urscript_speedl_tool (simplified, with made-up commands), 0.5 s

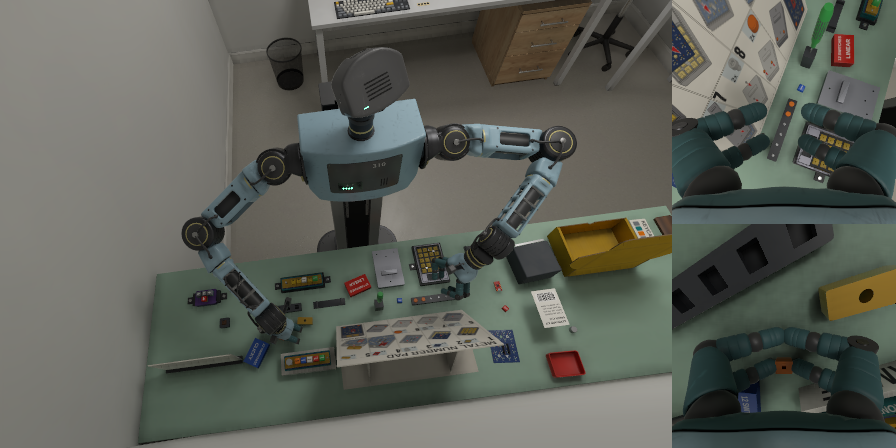R -247 1239 228, 0 100 1, 95 0 -31, 0, tips 19 -6 108, 19 6 108, -19 15 108, -19 -15 108. L 241 1067 325, -55 79 -27, -44 0 90, 29, tips 19 22 109, 19 -23 109, -19 -22 109, -19 23 109. Base. Camera 2055, -6 89 45, 100 6 0

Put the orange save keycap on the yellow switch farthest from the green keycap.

right: speedl(in_tool([0.061, -0.057, -0.109, -0.06, 0.61, 0.31]), a=5)
right: rq_move(254)
right: set_thumb([0.000, 0.003, -0.001])
right: set_index([0.000, -0.004, -0.003])
right: set_middle([0.000, -0.004, -0.002])
right: set_ring([0.000, 0.005, -0.002])
left: speedl(in_tool([0.000, 0.000, 0.000, 0.00, 0.00, 0.00]), a=5)
left: rq_move(189)
left: set_thumb([0.000, 0.000, 0.000])
left: set_index([0.000, 0.000, 0.000])
left: set_middle([0.000, 0.000, 0.000])
left: set_ring([0.000, 0.000, 0.000])
set_base([0.000, 0.000, 0.000])
